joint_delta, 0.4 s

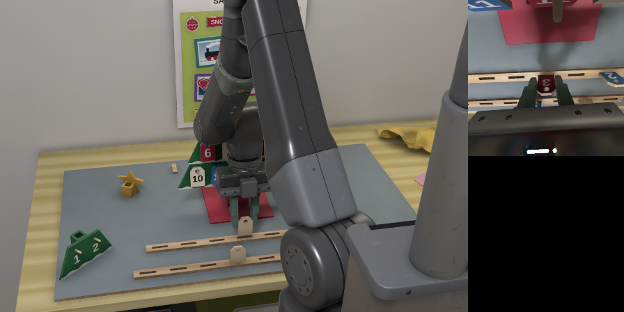R joints -16 43 106 3 37 11, 431 47 55, -12 0 -99, 4 -100 -1, 30. Torso joints 504. Base. Camera -545 274 838, 83 -17 -53, -19 -98 1

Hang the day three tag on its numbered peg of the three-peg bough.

R476443504442551245470
